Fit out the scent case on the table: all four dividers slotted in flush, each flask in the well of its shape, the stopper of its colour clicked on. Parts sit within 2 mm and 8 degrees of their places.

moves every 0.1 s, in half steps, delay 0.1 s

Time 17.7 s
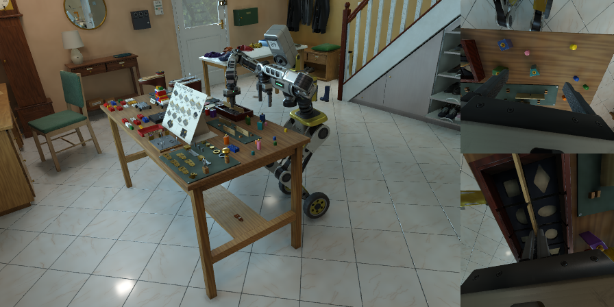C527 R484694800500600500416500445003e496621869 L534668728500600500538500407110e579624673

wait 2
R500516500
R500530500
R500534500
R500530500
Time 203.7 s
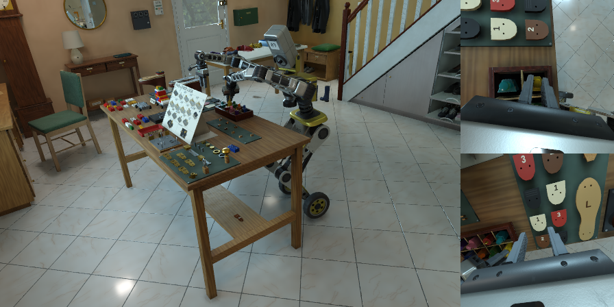C527 R434665839501600500445500584042e494631874 L478689824484586549595500532017e529626741

hold
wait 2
L500506500
L500512500
L500510500
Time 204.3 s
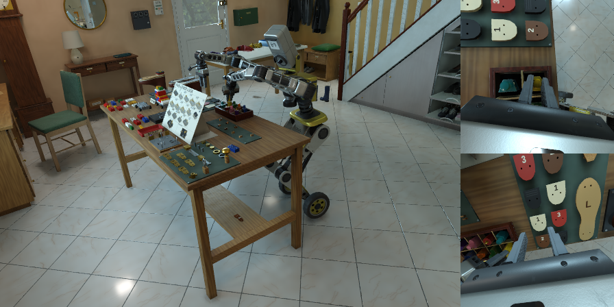C527 R434665839501600500445500584042e494631874 L478689824484586549595500532017e529626741

L500504500
hold
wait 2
L500504500500500500517
hold
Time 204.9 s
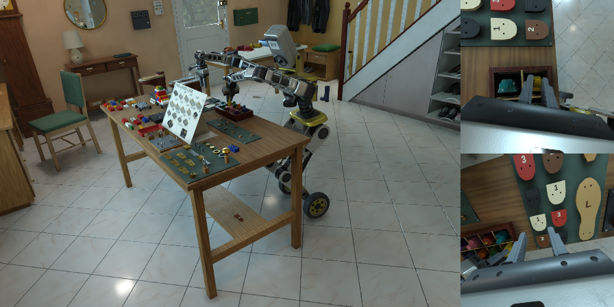C527 R434665839501600500445500584042e494631874 L478690824483586549595500532019e529626741

hold
hold
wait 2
R521498494 L500476500
R543496486 L503452495e512472498
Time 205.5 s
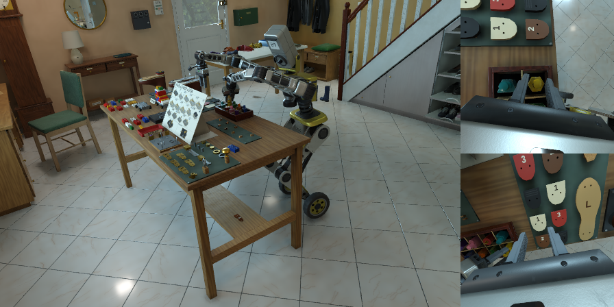C527 R434665839501600500445500584042e494631874 L478690824483586549595500532034e529626741

R569494480 L514442466493500498500
R587494474 L525450436489500496500
R596492472e530498540 L535468413485500494500
R597490471 L542488399482500494500
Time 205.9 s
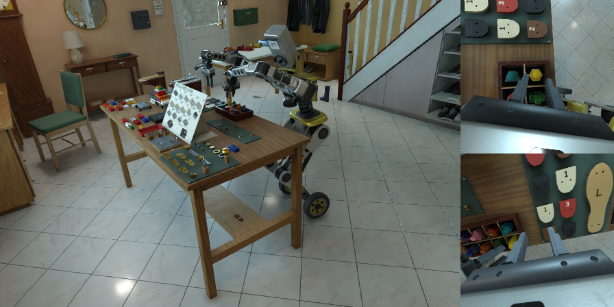C527 R445664836500600500445500584042e498632881 L480681819484587546595500532034e533618736

R597492471 L543496394481500492500
R597492471 L543498391481500492500
R597492471 L543498391479500493500
R597490471 L544498392479500493500e546470445
